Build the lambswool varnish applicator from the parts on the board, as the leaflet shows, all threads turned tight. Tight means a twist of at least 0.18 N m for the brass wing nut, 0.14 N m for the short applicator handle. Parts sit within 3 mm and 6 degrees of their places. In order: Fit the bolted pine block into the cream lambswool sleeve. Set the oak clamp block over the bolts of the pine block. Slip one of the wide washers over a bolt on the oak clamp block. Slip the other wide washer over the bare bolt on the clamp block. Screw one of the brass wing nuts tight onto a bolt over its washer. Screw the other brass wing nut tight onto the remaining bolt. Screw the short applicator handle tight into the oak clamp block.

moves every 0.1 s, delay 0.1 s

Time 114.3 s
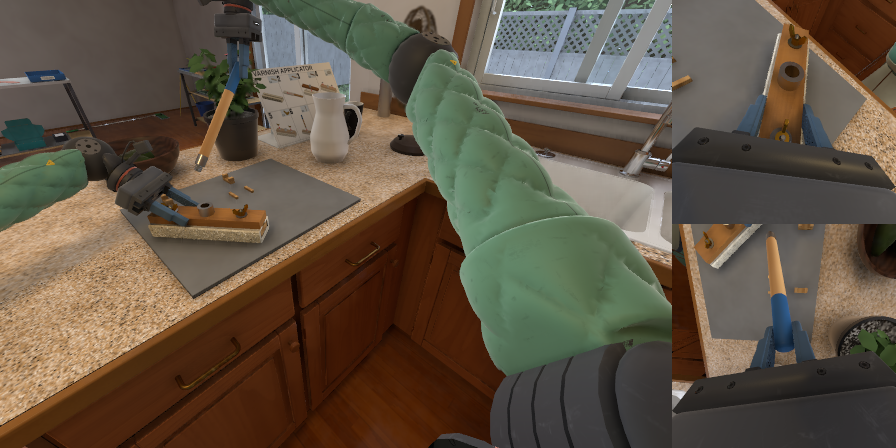C535 R442521454491598483411499545023e544510393 L424584385582558494492500400048e339563269

R510466456519493491500e515472490
R505473452517493492500e514467486
R500477447515494493500e510466484
R495481444514495495500e505464481
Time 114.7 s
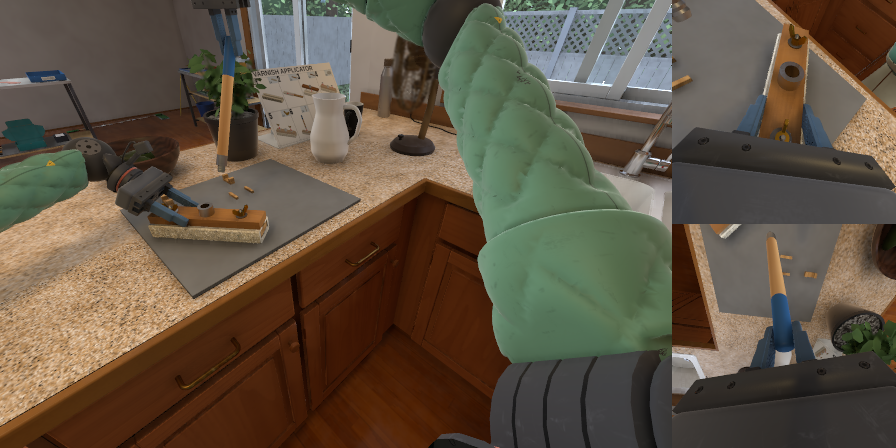C535 R445509435504599512407500536023e555495388 L424584385581558494492500400048e338563269

R490485445513495495500e498467481
R486488446513495496500e491464479
R483490446512495496500e486468481
R482491445512496496500e481476484
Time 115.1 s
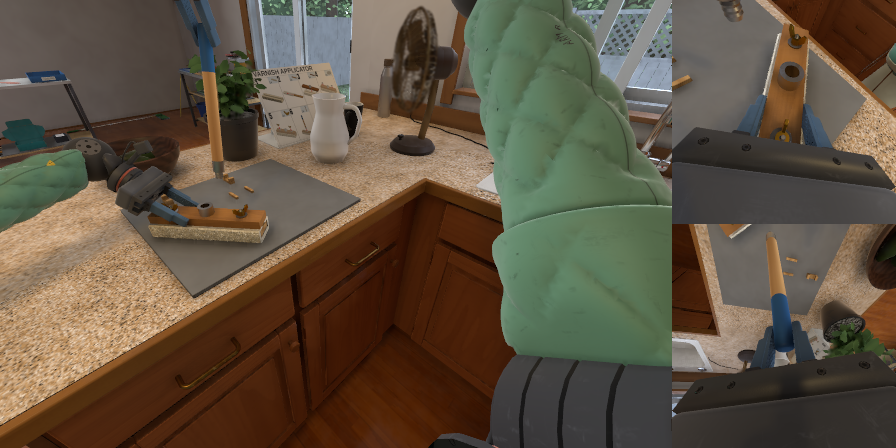C535 R441503412509594533404499529023e559478378 L424584385582558494492500400048e338563269

R482494447512496497500e479481486
R485499453510496497500e481475481
R489504462508497498500e484477481
R494510476505498499500e487490492
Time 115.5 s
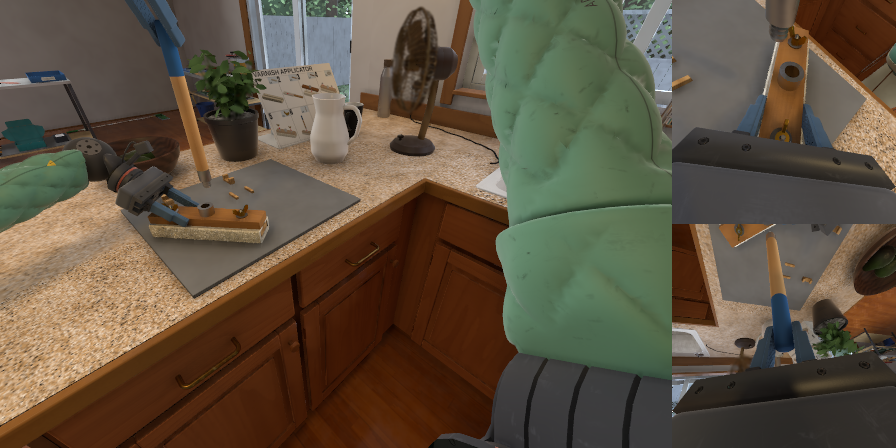C535 R434502392511587549403500523023e555465370 L424584386582558494492500400048e339563269

R498514490
R501510498500500500500
L501499500
hold
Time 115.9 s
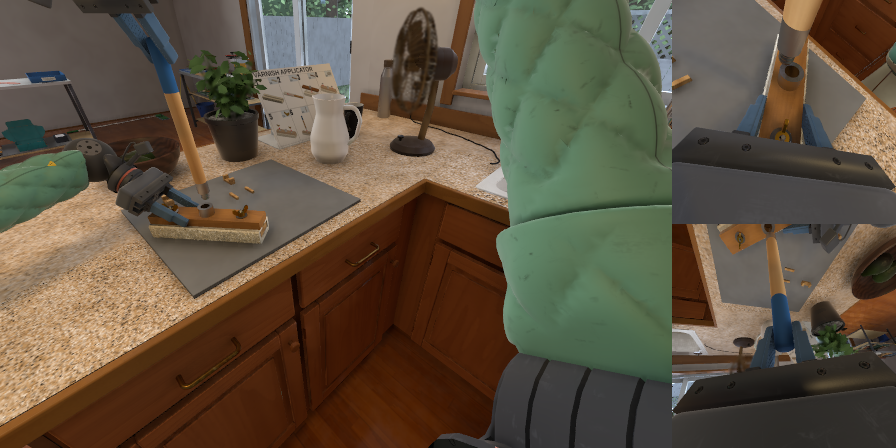C535 R433508388511585552402500522023e553462367 L424584386582557493492500400048e339563270

hold
hold
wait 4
R501499499
hold
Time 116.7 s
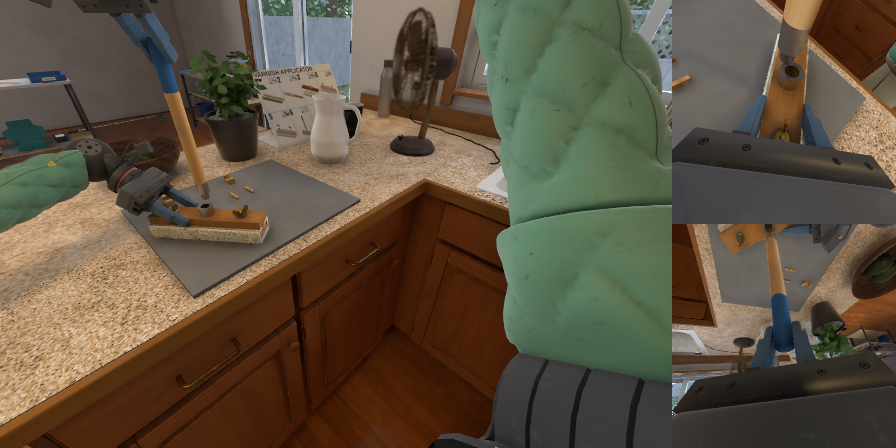C535 R433507388511585552402500522023e553462367 L424584386582557493492500400048e339563270

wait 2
R501499498
R501500496
R501502495
R501503495
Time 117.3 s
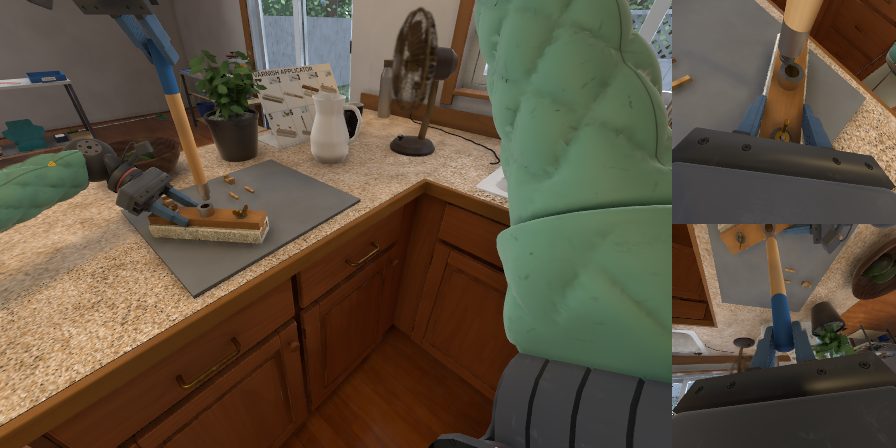C535 R433508387511585552402500522023e553463367 L424584386582557494492500400048e339563270

R501503495
R500503496
R500503496500500499500
R501503496
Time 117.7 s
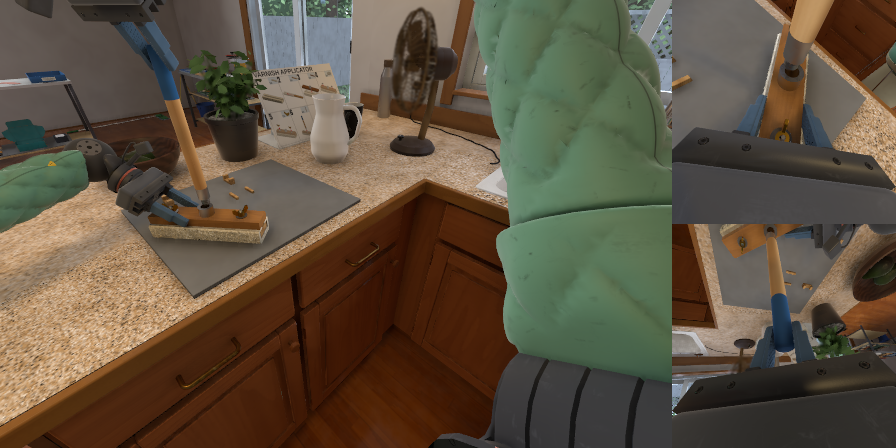C535 R433510386511585552402500522023e553463368 L424584386582557494492500400048e339563270

R501503497
R501498499
hold
hold
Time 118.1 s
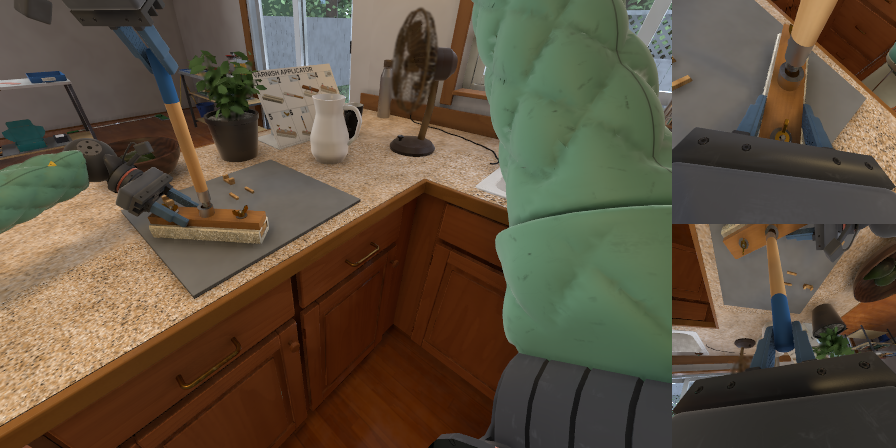C535 R433511385512585552402501522023e553463368 L424584386582557494492500400048e339564270

hold
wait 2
R500494499501500501500
R500491499
R501493498
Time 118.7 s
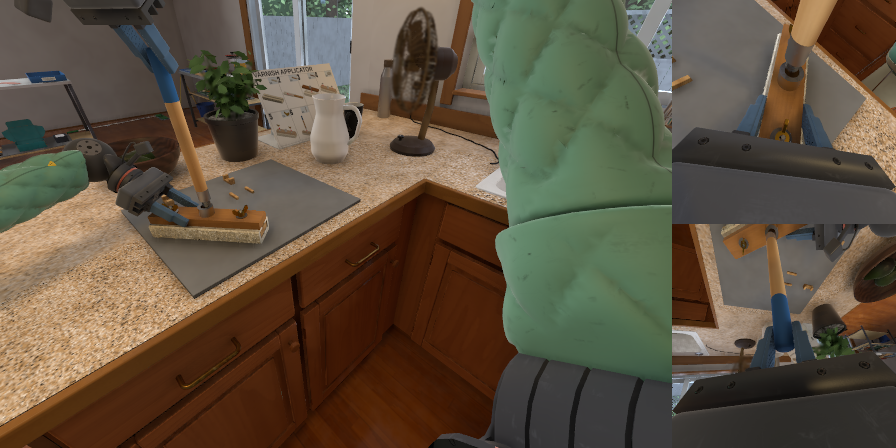C535 R433510385511585552402500522023e553463368 L424584386582557494492500400048e339563270

hold
hold
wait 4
R500499499
R500501498
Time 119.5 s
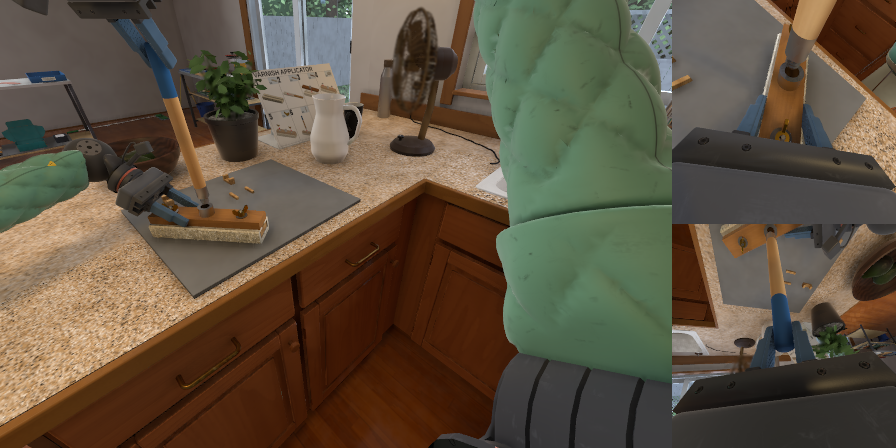C535 R433509385511585552402500522023e553463367 L424584386582557494492500400048e339563270

R499503497
R499504497
R500504498
R501504499
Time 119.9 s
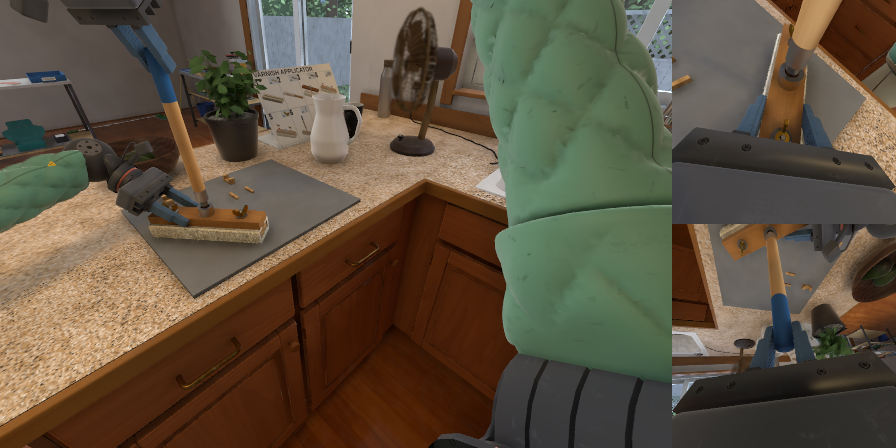C535 R432511385511585552402500522023e552463368 L424584386582557494492500400048e339563270

R501504499
R501498499
L501499499
hold
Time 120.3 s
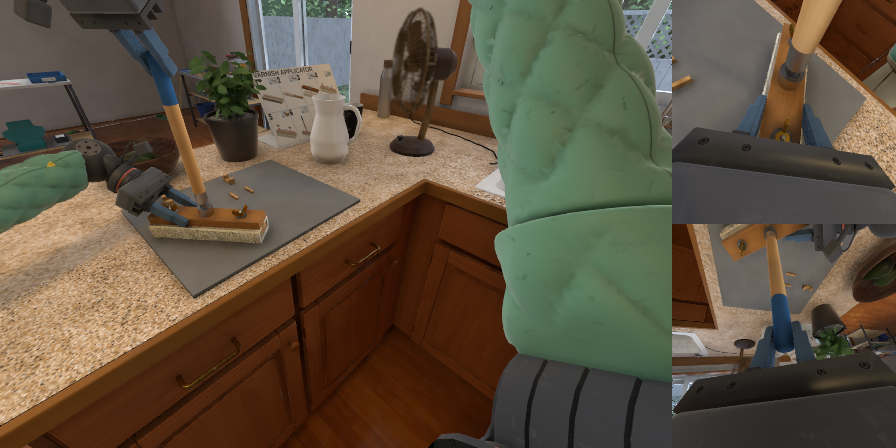C535 R432512385511585552402500522023e552464368 L424584386582557494492500400048e339564270

hold
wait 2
R500498498
R500493498
R500489498
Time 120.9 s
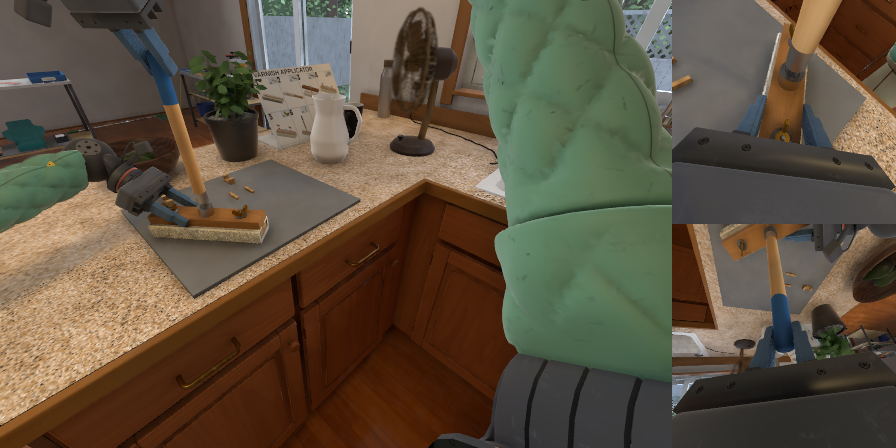C535 R432512385511585552402500522023e552464368 L424584386582557494492501400048e339564269

R500489498500500500500
R501490497500500500500
hold
hold
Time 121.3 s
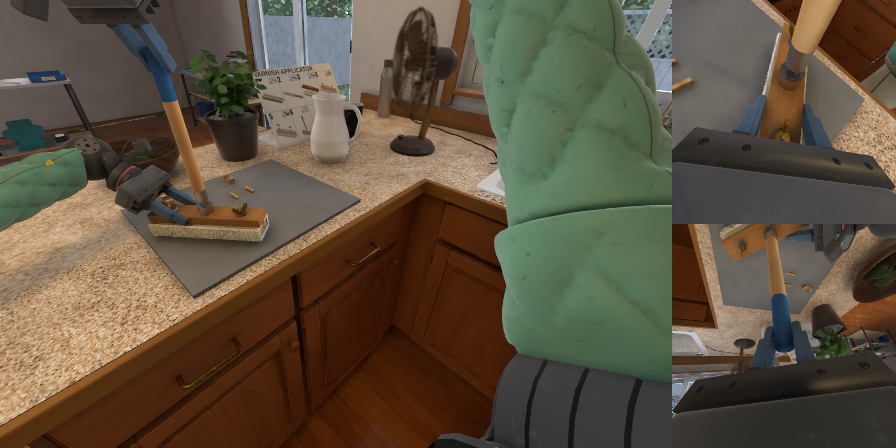C535 R432510385512585552402500522024e552463368 L424583385582557494492501400048e339563269

hold
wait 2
R500494498
R499494501
R498494503
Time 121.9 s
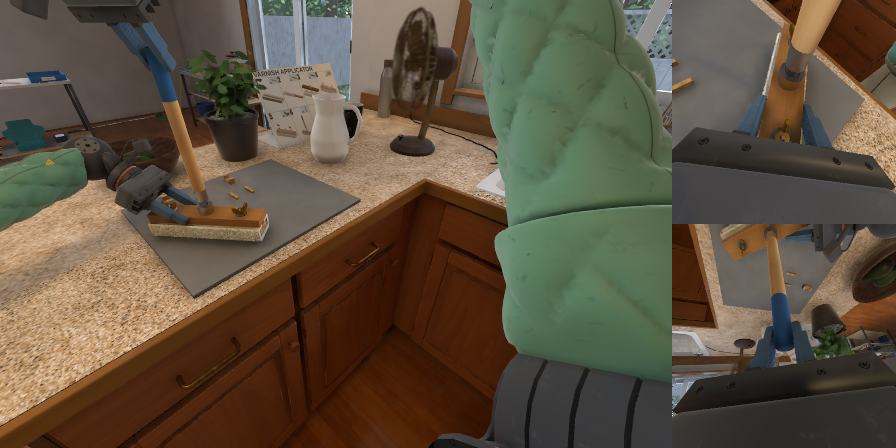C535 R432510385512585552402500522023e552463368 L424583385582557494492501400048e339563269

R498496502
R499498500
R500500498
R501501498
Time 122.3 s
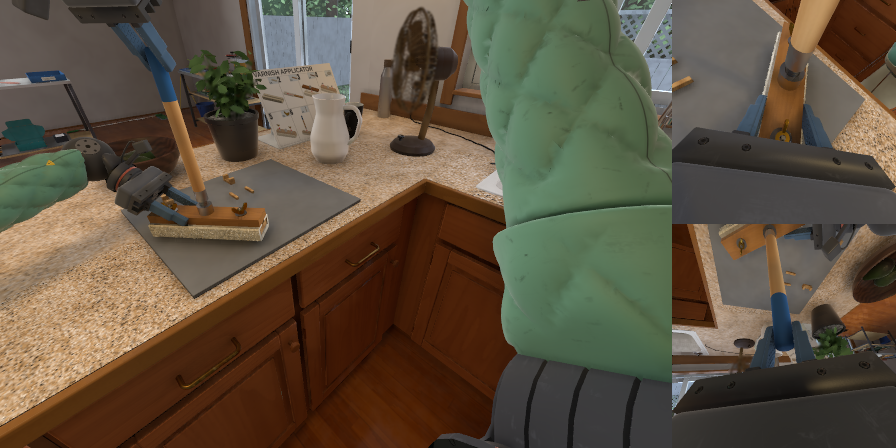C535 R431510386512585551402501522023e551464368 L424583385582557494492500400048e339563269

hold
hold
hold
R501499499501519500500e477491491
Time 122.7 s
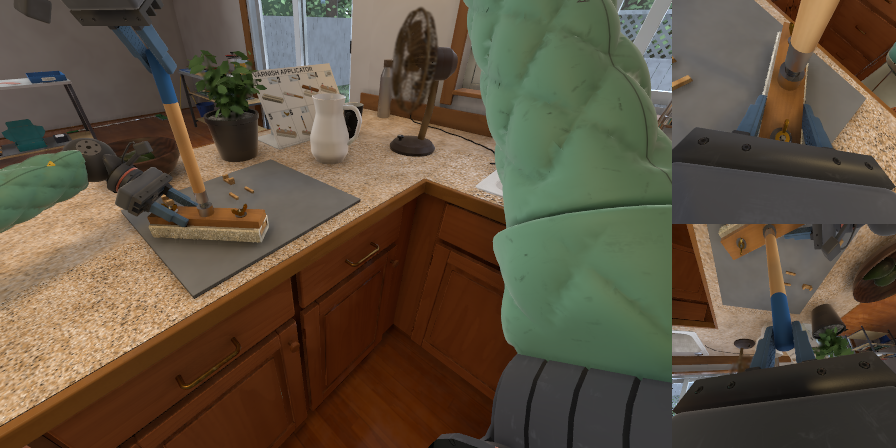C535 R432511386512585551402501522023e551464369 L424584386582557494492500400048e339563269

R503500498501539500500e462477477
R502499496501546500500e457480477
R502499495501547500500e456481474
R503500496501547500500e459487479
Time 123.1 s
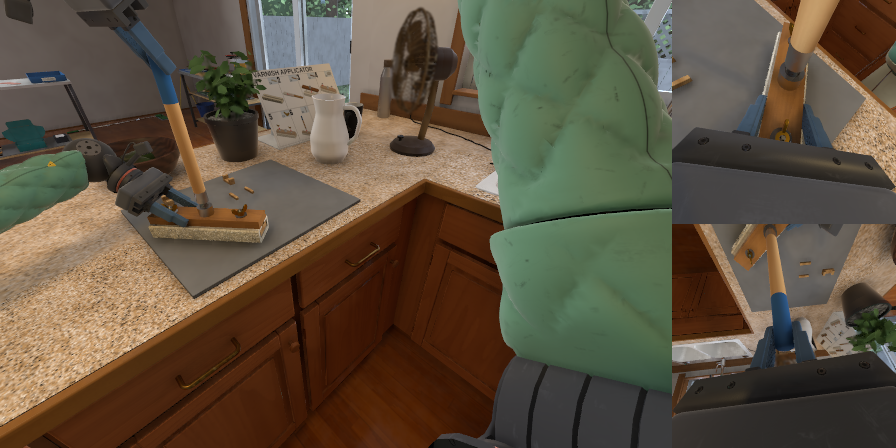C535 R433511386533585541422501562023e541456361 L424584386582557493492500400048e339564270

R503500495501544500500e465497489
R502499497501528500500
hold
R502499499500502500500
